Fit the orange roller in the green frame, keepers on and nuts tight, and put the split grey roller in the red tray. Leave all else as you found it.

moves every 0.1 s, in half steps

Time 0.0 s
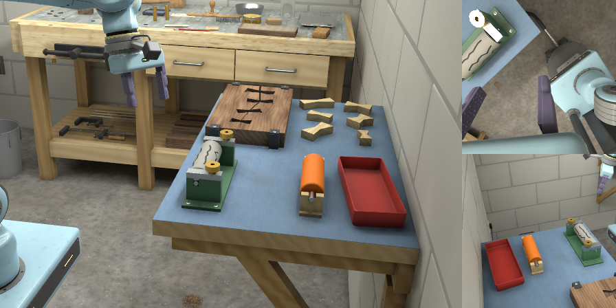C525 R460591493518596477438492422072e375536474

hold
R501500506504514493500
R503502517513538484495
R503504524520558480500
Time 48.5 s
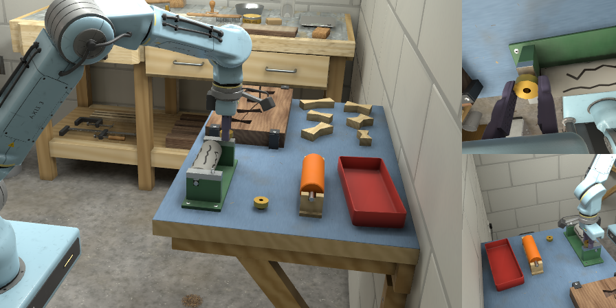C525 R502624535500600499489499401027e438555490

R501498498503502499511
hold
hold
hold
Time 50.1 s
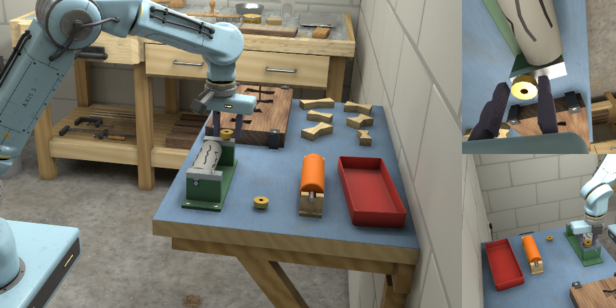C525 R499624540500600500407500538038e431551500

R507500514499602502500
R511500512499606502500
R514500512499608502500
R514500507499608502500
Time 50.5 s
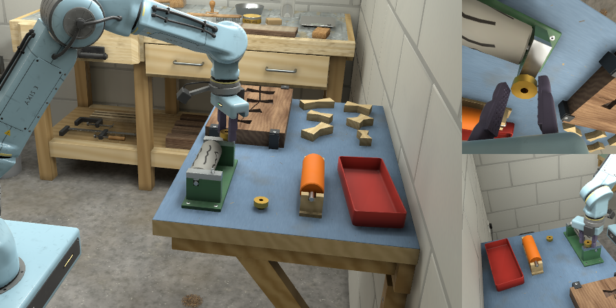C525 R501624543500600500463499593038e431552506

R516502505499608502500
R517502499499608502500
R517500497499608502500
R516500494499608502500
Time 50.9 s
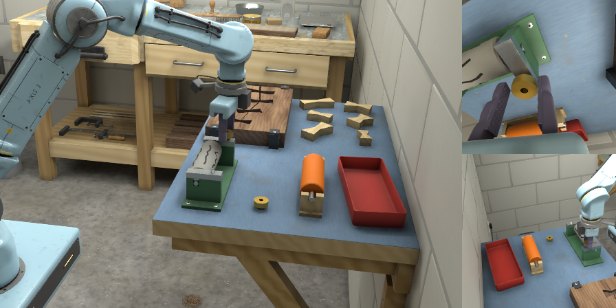C525 R505624542500600500543500590038e432554511

R514500493499608502500
R512500489499610502500
R510500485499608502500
R505500484499606502500
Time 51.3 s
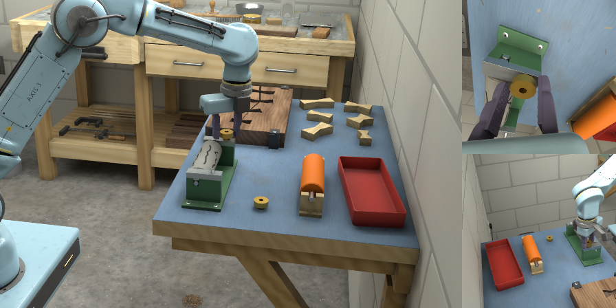C525 R507624540499600500595501530038e431556515

R503502485500606500500
R501502484498608499500
R497500483499610502500
R493500486499608502500
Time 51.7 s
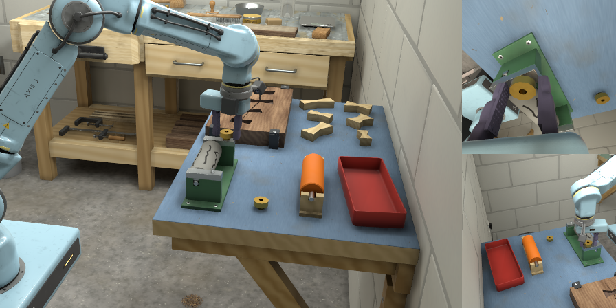C525 R507624536500600500587500450038e429556519

R490500486499602502494
R491500496500562500500
R493500503500522500462
hold
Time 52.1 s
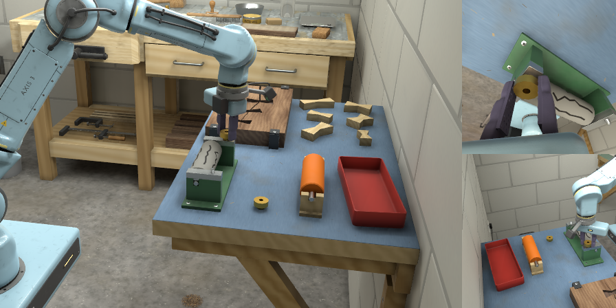C525 R505624536500600500561500421028e427555522

hold
hold
hold
hold
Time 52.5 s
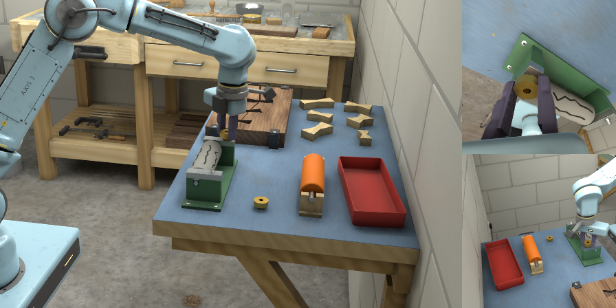C525 R505624536500600500561500421027e427555522

R505500503501452498500
R507500507501406498500
R507500512501388498500
R504500512501386498500
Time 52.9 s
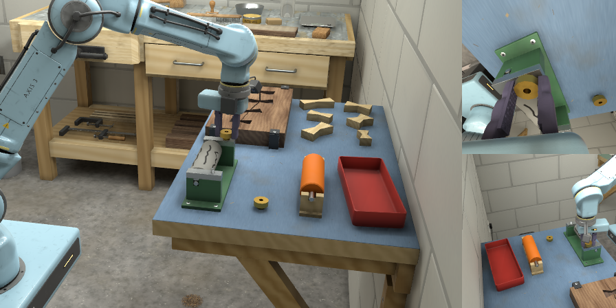C525 R506624538499600500597500476027e429555519

R502500511501388498500
R500500512501390498500
R496500509504388498500
R493500510504388498500
